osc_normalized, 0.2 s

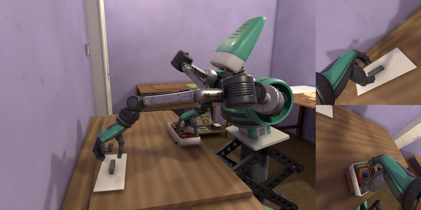R 369 45 887, 0 -2 -100, 71 -70 1, 59, tips 15 9 124, 24 82 125, 6 83 125, -10 42 56, -22 41 51. L 720 230 912, -1 0 -100, -100 9 1, 44, tips 15 -18 124, 24 -76 126, 6 -77 125, -10 -40 66, -22 -40 60. Base. Camera 681 980 1282, -18 -95 -24, -98 19 -3

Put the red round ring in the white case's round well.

[0.002, 0.000, 0.010, 0.000, 0.000, 0.000, -0.30, 0.003, -0.009, 0.001, 0.001, 0.022, 0.000, 0.000, 0.022, 0.001, 0.000, 0.000, 0.000, 0.000, 0.000, 0.000, 0.000, 0.000, 0.000, 0.000, 0.000, 0.000, 0.09, 0.000, 0.000, 0.000, 0.000, 0.000, 0.000, 0.000, 0.000, 0.000, 0.000, 0.000, 0.000, 0.000, 0.000, 0.000, 0.000, 0.000, 0.000]
